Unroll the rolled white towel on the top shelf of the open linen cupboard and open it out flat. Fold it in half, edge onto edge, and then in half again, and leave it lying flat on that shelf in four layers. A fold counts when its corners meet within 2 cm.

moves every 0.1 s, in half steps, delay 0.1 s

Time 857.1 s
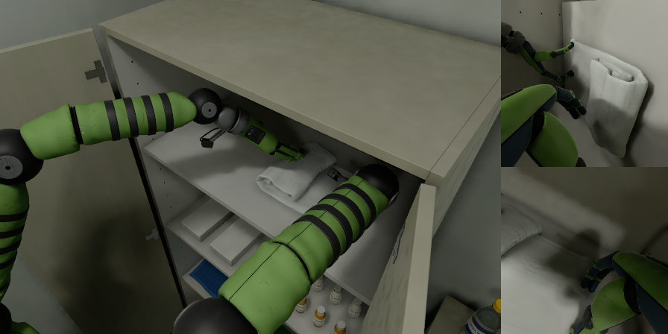C542 R560671386494600507566499575089t516489644i523594644m506594644e483611292 L516650433545554571428476565118t515527641i523392644m506391643e388608373

R503504493 L565548438
L545560457
L512564484
L486556506
Rt498501500 L460532532
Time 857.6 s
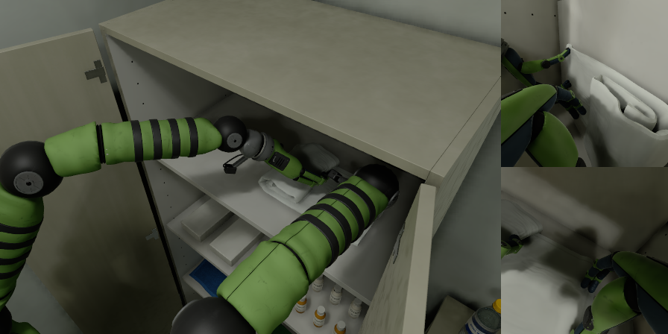C542 R561671386495600506566499575090t515488643i523594644m506594644e483611292 L524663426545554571427476564118t515527641i523391644m506391643e395611370

L444504546
L430482557
Rt498501500m501500499 L423476563
R500504496 L419482567
L416488573
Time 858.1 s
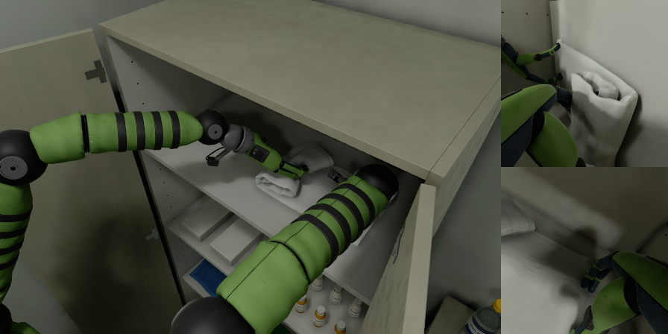C542 R561671385496600506566498575090t514488643i523594644m507593643e483611292 L512661437545554571427476564118t515527641i523391643m506391643e384608377

Rt499501500 L413496575501500503500
Rm499500501 L410500576e444498529
L408506576504500506500i500501501
L411508575505500507500
L413506575509500509500
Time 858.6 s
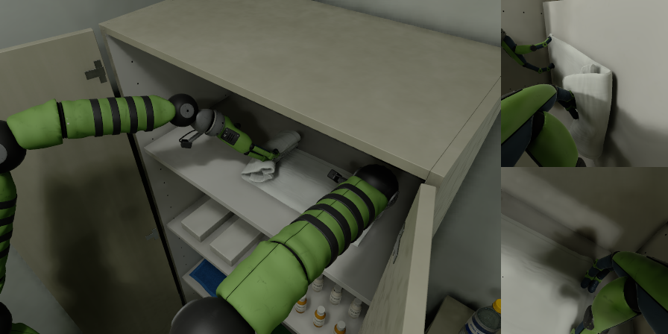C542 R561671385496600506566498575090t514489643i523594644m506594644e483611292 L493661453544554572428473564118t515527641i522389643m506391643e371608383

Rt500500501 L417502571509500509500i501504501
L432482558507500508500i502506501
L448462544505500507500
L470450525i503507501
Rt500500499 L487450509
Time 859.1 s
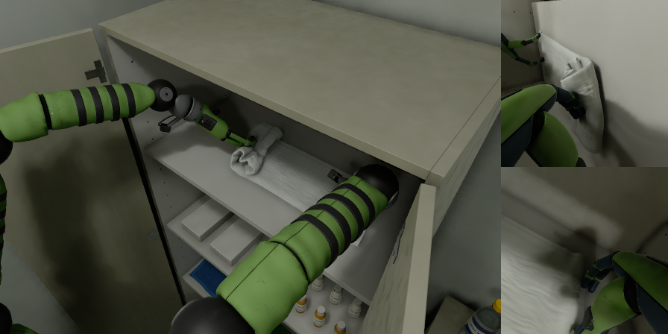C542 R561672385495600506566499575090t515488643i523594644m506594644e483611292 L480657465542553574430467563118t515527641i523394644m506391643e365607385

L498464499i500499500
Li499497500
hold
hold
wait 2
Rt499501501
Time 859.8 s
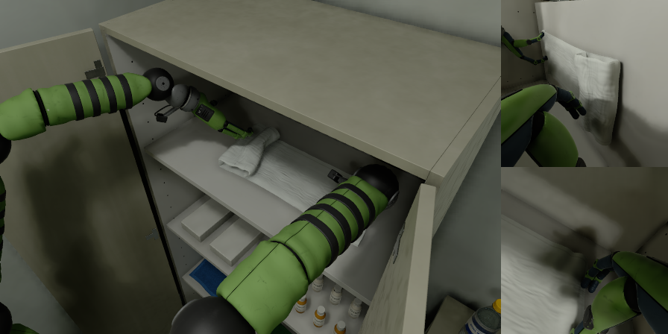C542 R561672385495600506566499575090t515488643i523594644m506594644e483611292 L480652466542553574430467563118t515527641i523392644m506391643e365607385

hold
L501496494498496499500
L503496488493492497500
L510494480486484493500
L517492470477474487500
L525490461470466483500
L529488454466460479500
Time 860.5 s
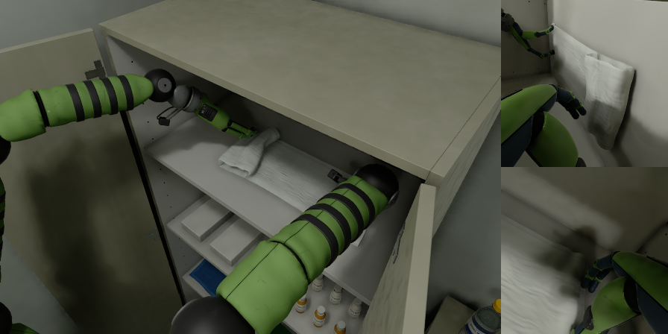C542 R561672385495600506567499575090t515488643i523594644m506594644e483611292 L482652462535559573420478556118t515527641i523392644m506391643e367606382

L529490454464460478500
L529490454464458478500
L529488454464458478500
L531488455463458480500
L530488457464458478500
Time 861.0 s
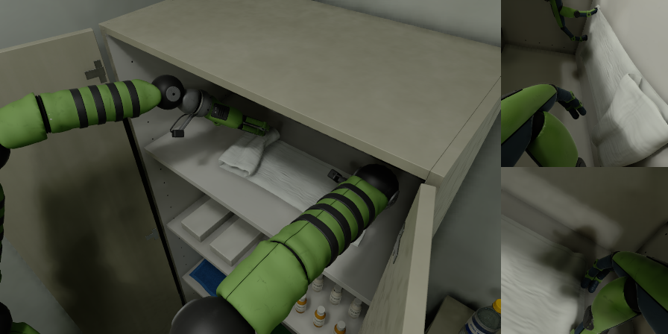C542 R561672385495600506567499575090t515488643i523594644m506594644e483611292 L489650451523574562404506528118t515527641i523392644m506391643e372603374

L529490458465456481500
L532494462468454483500
L534500466470452488500e574500434
L537506474474448494500e592510429
L540508477475446497500e605522429
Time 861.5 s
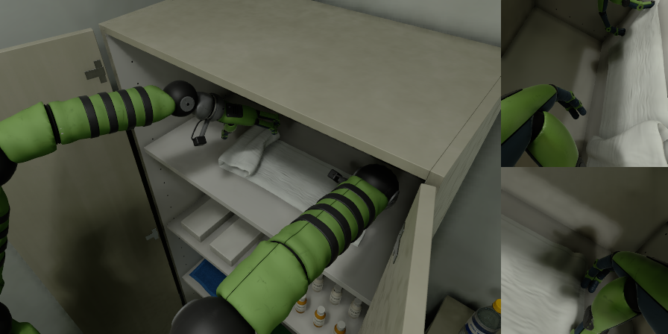C542 R561672385495600506567499575090t515488643i523594644m506594644e483611292 L494651444513585551402519495118t515527641i523392644m506391643e383602362

L542508482478444500500
L541510484478444500500
L541512484479444501500
L539512483478444500500
L539512483478444500500
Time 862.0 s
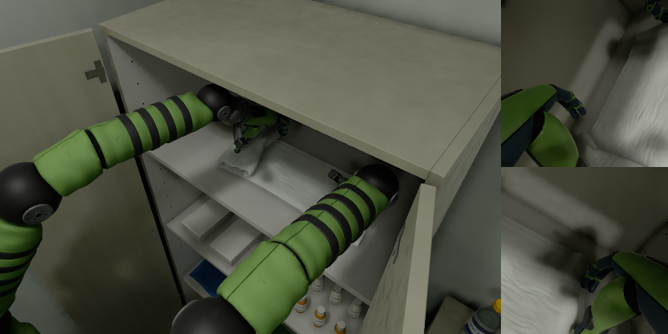C542 R561672385495600506567499575090t515488643i523594644m506594644e483611292 L502654439495593537413514453118t515527641i523392644m506391643e406612351

L537514487478444500500
Rt499500500 L536522486480450499500
L534532485484458501500
L527546486488470501500
Rt499501500 L518560486493482501500
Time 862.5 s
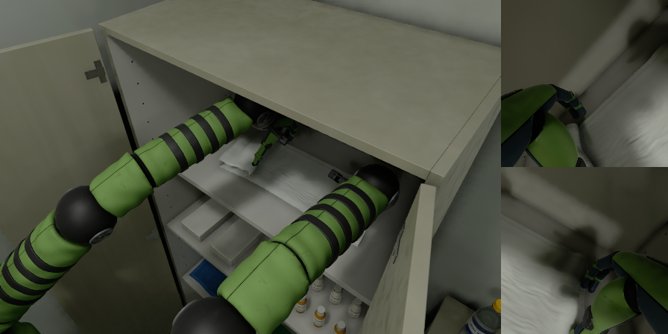C542 R561672385495600506567499575090t515488643i523594644m506594644e483611292 L511661435483597519435504424118t515527641i523392644m506391643e423628356

L502562496
L482552509
L460534532
L440518551
L426504562
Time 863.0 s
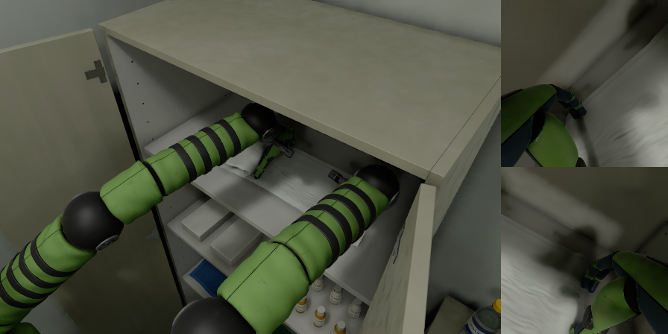C542 R561672385495600506567499575090t516488643i523594644m506594644e483611292 L507670439483597518437503423118t515527641i523392644m506391643e422627353

L419496567
L419490567
L421484566e467476526
L421480566
L421476566
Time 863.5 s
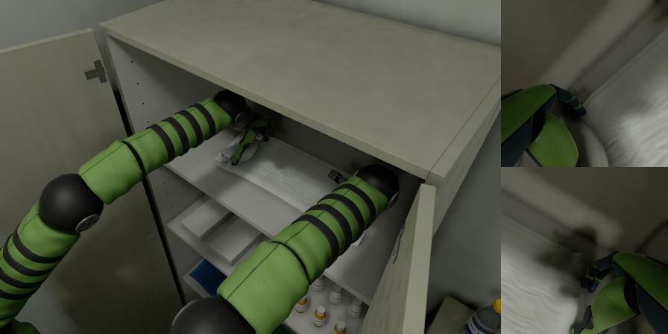C542 R561672385495600506567499575090t516488643i523594644m506594644e483611292 L490668453483597518437503423118t516527641i523392644m506391643e413619358

L420480566
Rt498501500 L422486565503500504500
L422500565505500504500
L423512563505500507500
L423516563505500507500
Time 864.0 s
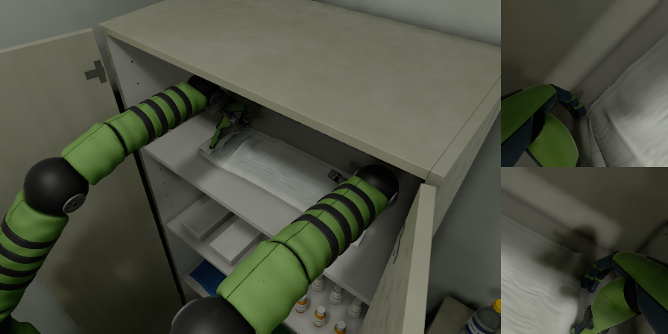C542 R561672385495600506567499575090t515488642i523594644m506594644e483611292 L474667468481596520437503423118t516527641i523392644m506391643e406616365

L427514560507500508500
Rt499500501 L436498554508500506500t500499501
L447474541
L465454527503500504500
L481446513
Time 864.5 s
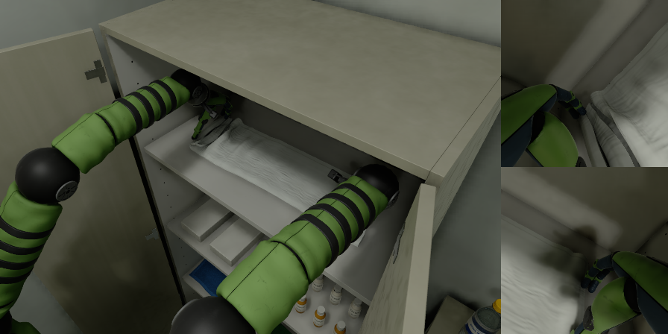C542 R561672385495600506567499575091t515488643i523594644m506594644e483611292 L461665479477594524436504423118t516526641i523392644m506391643e401614369

Rt499501500 L492456503
L498474499
hold
hold
hold
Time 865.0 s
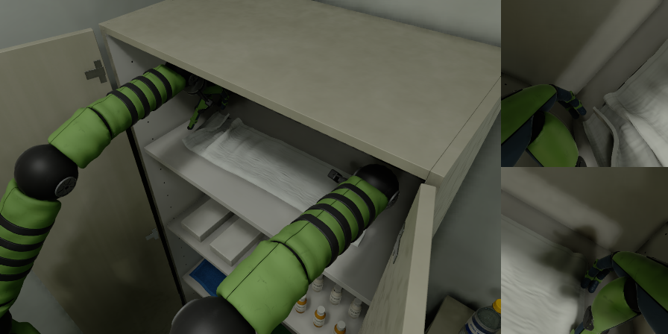C542 R561672385495600506567499575090t515488643i523594644m506594644e483611292 L460660480477594524436503423118t516526642i523392644m506391643e400615371

hold
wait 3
Rt500501501
hold
hold
Rt500502500
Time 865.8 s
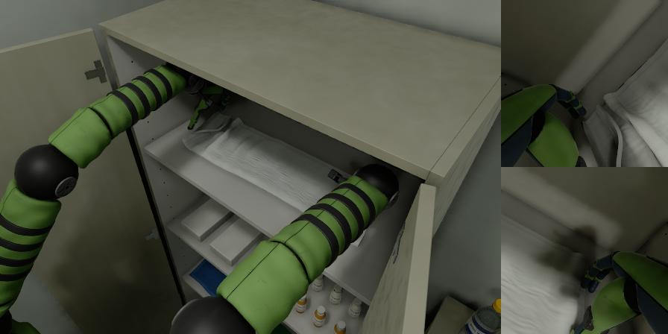C542 R561672385495600506567499575090t515488643i523594644m506594644e483611292 L461660480477594524436503423118t516526642i523392644m506391643e400615371

hold
R499498497 L499496497503502499500
R499490497 L500496496504508500500
R499474497 L504492495508518497500
R498454499501498498500t499501500 L507490495511532496500
R496442503501494494500t499500500e492500507 L512486494513542495500
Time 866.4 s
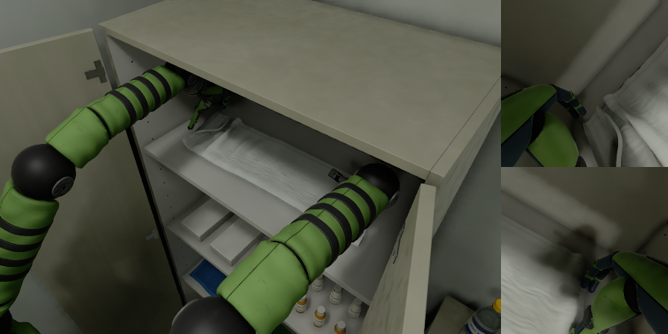C542 R561668385496600506566499575089t515490643i523594644m506594644e482611292 L462659480480594529430507429118t516526642i523392644m506391643e397612370

R493442505502486487500t500499500 L512486493516550494500
R491454509501478479500 L514486494516552494500m500501500
R491468514503470470500 L513486495517554493500t500497501i500503500m500502500
R490478517504464464500 L515486496519554493500t500498501m500504500
R490484517506460461500 L513490500520554496500t499496501i500501500m500502500
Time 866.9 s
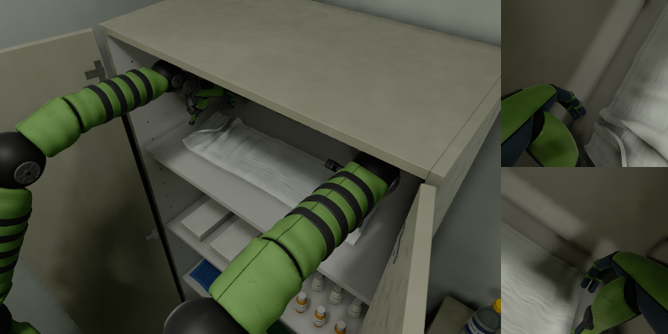C542 R561660388510599508552488584090t515489643i523594644m506594644e480608289 L466656480497589545409517461115t516524642i523394644m506393643e382606374

R490486517506458461500 L515494505522552500500t500486504i500506501m500505501
R490488515506458461500 L516502512524550505500t500496500i500504499m500505500
R491488518505458462500i500499500m500499500 L518508518528550507500t500495500i500508499m500509500e472522553
R494490517505458462500 L518514522529548509500t500496501i500510500m500512500
R498494519502458463500t500501500 L517514524529548509500t500485501i500513500m500512500
